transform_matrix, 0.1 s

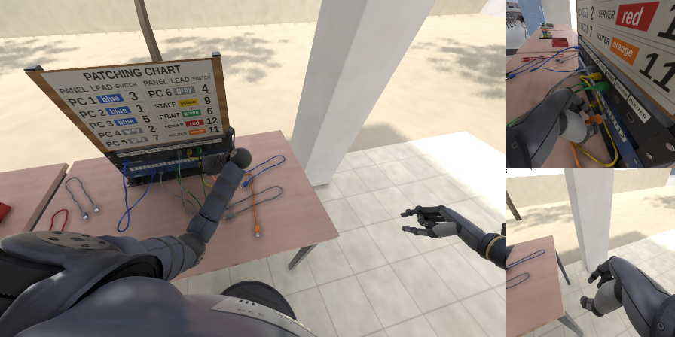R 449 -336 992, 9 64 -77, 99 -14 0, 17, tips 15 25 124, 15 69 126, 6 43 74, -10 40 66, -22 39 60. L 541 344 916, 55 33 -76, 51 -86 -1, 4, tips 16 -35 123, 15 -61 125, 7 -45 63, -10 -43 56, -22 -42 51. Base. Head 18 50. Camera 124 24 1461, 61 20 -76, 31 -95 0
right matrix: 0.111 0.990 0.091 0.449 0.758 -0.143 0.637 -0.336 0.643 -0.001 -0.766 0.992; gripper: 0.017; thumb: 0.015 0.025 0.124; index: 0.015 0.069 0.126; middle: 0.006 0.043 0.074; ring: -0.010 0.040 0.066; little: -0.022 0.039 0.060
left matrix: 0.661 0.510 0.550 0.541 0.386 -0.860 0.335 0.344 0.644 -0.009 -0.765 0.916; gripper: 0.004; thumb: 0.016 -0.035 0.123; index: 0.015 -0.061 0.125; middle: 0.007 -0.045 0.063; ring: -0.010 -0.043 0.056; little: -0.022 -0.042 0.051
base: 0.000 0.000 0.000
head: 0.318 0.869

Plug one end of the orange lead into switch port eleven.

right matrix: 0.110 0.990 0.091 0.449 0.758 -0.143 0.637 -0.336 0.643 -0.001 -0.766 0.992; thumb: 0.015 0.024 0.124; little: -0.021 0.039 0.060
left matrix: 0.657 0.520 0.546 0.544 0.393 -0.854 0.341 0.347 0.644 -0.009 -0.765 0.913; gripper: 0.000; thumb: 0.016 -0.041 0.122; index: 0.017 -0.054 0.123; ring: -0.010 -0.044 0.056; little: -0.021 -0.041 0.051
